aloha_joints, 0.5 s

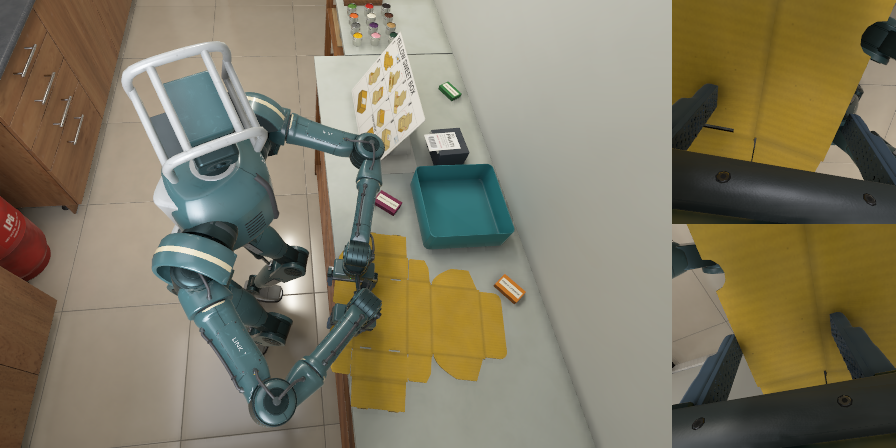R joints 77 45 -92 107 86 -88 -34, 393 -184 22, -16 -3 -99, 98 10 -17, 78. L joints 81 6 -97 92 80 -82 4, 386 -56 22, 1 0 -100, -99 -10 -1, 110. Torso joints 350. Base. Camera 366 -499 1142, -5 49 -87, 98 20 6
[1.409, 0.100, -1.696, 1.614, 1.398, -1.438, 0.066, 1.00, 1.342, 0.787, -1.604, 1.870, 1.494, -1.533, -0.588, 0.71, 0.350, 0.000, 0.000, 0.000]

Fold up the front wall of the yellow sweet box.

[1.410, 0.099, -1.688, 1.560, 1.408, -1.437, 0.012, 1.00, 1.324, 0.584, -1.598, 1.435, 1.788, -1.803, -0.798, 0.67, 0.349, 0.000, 0.000, 0.000]
